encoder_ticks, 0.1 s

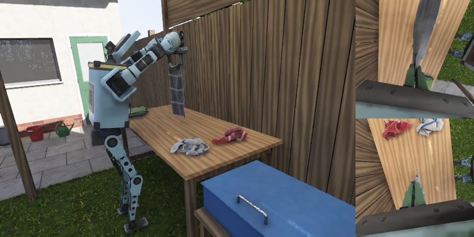R joints 133 3 -105 34 111 -115 119, 548 -145 747, 0 -17 -99, -100 0 0, 4. L joints 129 -2 -91 26 107 -116 -59, 548 91 747, -1 -1 -100, -100 2 1, 4. Torso joints 509. Base. Camera -318 -1597 776, 46 84 -28, 87 -49 -6
3565,2079,848,2437,3315,738,3403,4,3519,2026,1009,2346,3263,733,1373,4,509,0,0,2048

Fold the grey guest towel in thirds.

3564,2074,847,2429,3314,736,3401,4,3519,2029,1009,2347,3263,733,1371,4,509,-1,-12,2045
